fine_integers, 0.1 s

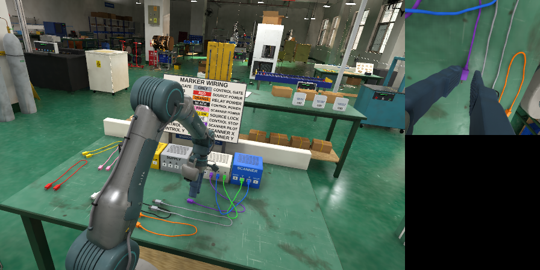R 430 -208 854, -26 10 -96, -90 34 28, 21. Base. Camera -337 -197 1481, 91 -3 -41, 0 -100 8
42998,-20776,85396,16896,-24351,-3439,2067,0,0,0

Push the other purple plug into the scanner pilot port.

42386,-20414,83443,16905,-24351,-3426,2067,0,-2,-3
